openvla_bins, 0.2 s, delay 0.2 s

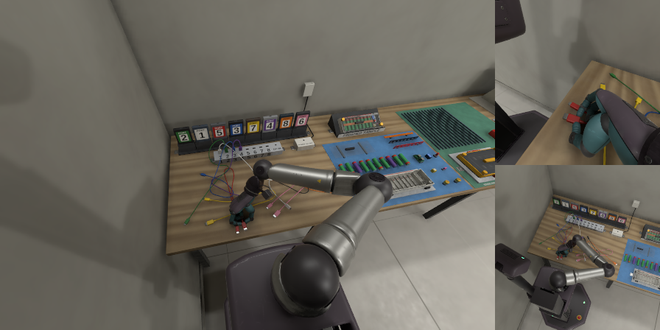R -16 235 784, 14 89 44, -95 25 -19, 4, tips 17 33 107, 18 60 109, 6 44 67, -10 42 59, -21 41 53. Base. Camera 762, 0 -61 -79

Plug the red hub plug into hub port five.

128 128 128 128 128 128 24 128 128 128 128 128 128 128 129 130 128 128 130 128 128 128 128 128 128
